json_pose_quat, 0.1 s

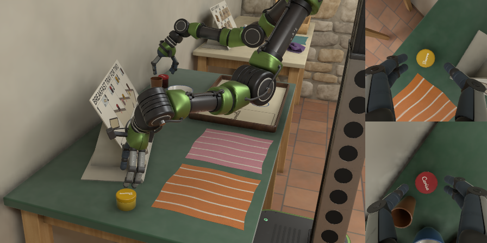R 745 -272 85, 18 -18 -97, -70 -71 0, 72, tips 0 -45 146, 12 44 147, -12 44 147. L 469 688 105, 20 16 -97, 62 -78 0, 73, tips 0 46 145, 12 -45 147, -12 -45 147. Base. Camera 29 1556 696, 29 -87 -41, -94 -33 4
{"right": {"position": [0.745, -0.272, 0.085], "rotation": [0.048, 0.917, -0.376, 0.120], "gripper": 0.072, "thumb": [0.000, -0.045, 0.146], "index": [0.012, 0.044, 0.147], "middle": [-0.012, 0.044, 0.147]}, "left": {"position": [0.469, 0.688, 0.105], "rotation": [0.043, -0.937, -0.326, -0.122], "gripper": 0.073, "thumb": [0.000, 0.046, 0.145], "index": [0.012, -0.045, 0.147], "middle": [-0.012, -0.045, 0.147]}, "base": [0.000, 0.000, 0.000]}

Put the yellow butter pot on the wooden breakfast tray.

{"right": {"position": [0.745, -0.273, 0.046], "index": [0.012, 0.044, 0.146], "middle": [-0.012, 0.044, 0.146]}, "left": {"position": [0.469, 0.688, 0.104], "thumb": [0.000, 0.046, 0.146], "index": [0.012, -0.044, 0.146], "middle": [-0.012, -0.044, 0.146]}}
